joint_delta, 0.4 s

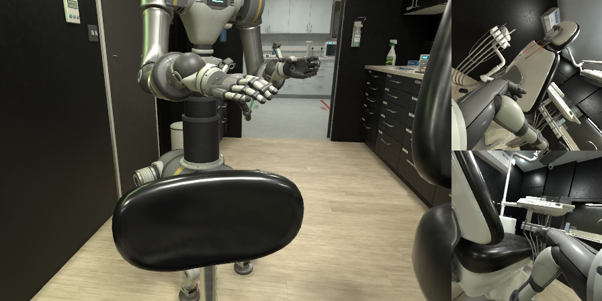R joints 32 19 4 77 44 -33 5, 731 -306 951, 59 41 -70, 81 -34 48, 81, tips 12 -31 89, 18 110 90, 3 111 91, -11 111 88, -26 106 69. L joints 7 13 -28 116 -38 -18 141, 542 9 1035, 55 -82 15, -83 -56 -1, 81, tips 13 10 103, 18 -89 104, 3 -89 105, -11 -90 102, -24 -88 86. Torso joints 271. Camera 1166 -722 1062, -76 57 -30, 60 80 0

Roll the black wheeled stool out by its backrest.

R567505520426379317566500t500500500m500500501r500500500l501500500
